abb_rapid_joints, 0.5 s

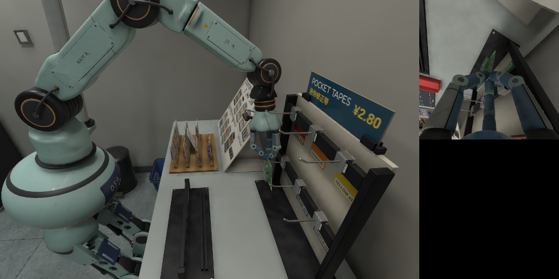R joints 0 38 80 -16 50 11, 601 -55 146, 10 -21 -97, 99 -2 11, 0, tips 0 -8 146, 5 4 146, -6 4 145. Torso joints 287. Base. Camera 400 -563 530, 3 85 -53, 100 -5 -2
MoveAbsJ [0.2,38.3,79.7,-15.9,49.9,11.3], vmax, fine, tool0;
g_MoveTo 0.0;
Set_thumb [0.0,-8.0,146.2];
Set_index [4.8,4.3,145.8];
Set_middle [-6.2,4.2,145.1];
Set_torso [286.9];
Set_base [0.0,0.0,0.0];

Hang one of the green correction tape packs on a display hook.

MoveAbsJ [0.2,36.9,83.8,-18.9,40.8,15.3], vmax, fine, tool0;
g_MoveTo 4.6;
Set_thumb [0.0,6.0,138.3];
Set_index [-10.7,-6.0,134.0];
Set_middle [9.9,-6.3,133.8];
Set_base [0.0,-0.2,0.0];
